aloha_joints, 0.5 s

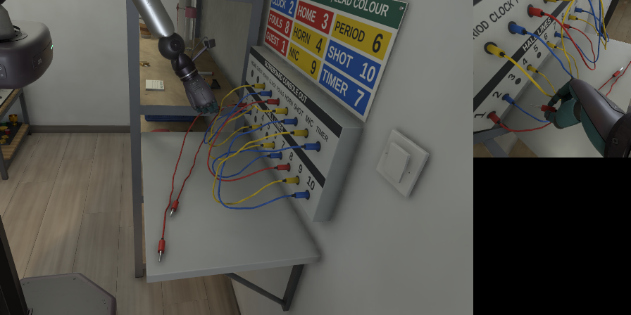R joints -50 65 -31 99 24 -2 109, 593 189 179, 49 48 -73, 27 -88 -39, 3, tips 15 33 124, 16 57 126, 7 45 63, -10 43 55, -22 42 51. Torso joints 948. Base. Camera 350 -807 607, 28 81 -51, 96 -25 13
[-0.876, 1.139, -0.536, 1.730, 0.424, -0.040, 1.907, 0.03, 0.015, 0.033, 0.124, 0.016, 0.057, 0.126, 0.007, 0.045, 0.063, -0.010, 0.043, 0.055, -0.022, 0.042, 0.051, 0.948, 0.000, 0.000, 0.000]

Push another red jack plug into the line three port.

[-0.871, 1.369, -0.728, 1.353, 0.521, 0.340, 2.156, 0.00, 0.017, 0.050, 0.119, 0.019, 0.039, 0.119, 0.007, 0.045, 0.062, -0.010, 0.043, 0.055, -0.021, 0.042, 0.051, 0.947, 0.000, 0.000, 0.000]
